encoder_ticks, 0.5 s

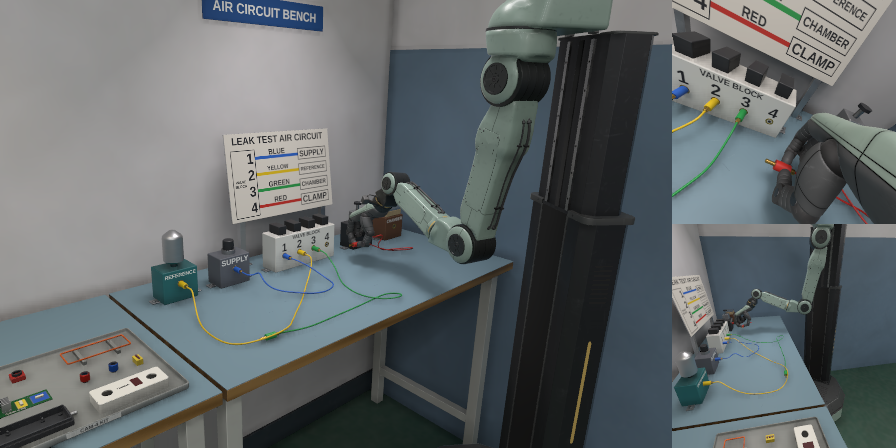R joints 67 6 106 8 -77 3, 334 -458 877, 13 10 -99, 40 -92 -4, 0, tips 21 42 127, 25 67 130, 8 54 76, -14 52 67. Torso joints 702. Base. Camera 616 1113 1413, -13 -95 -28, -99 12 3
2814,2111,3253,2140,1174,2081,0,21,42,127,25,67,130,8,54,76,-14,52,67,702,0,0,2048

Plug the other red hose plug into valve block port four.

2691,2114,3288,1891,1064,2587,0,27,69,111,31,40,111,8,54,76,-14,52,67,702,0,0,2048
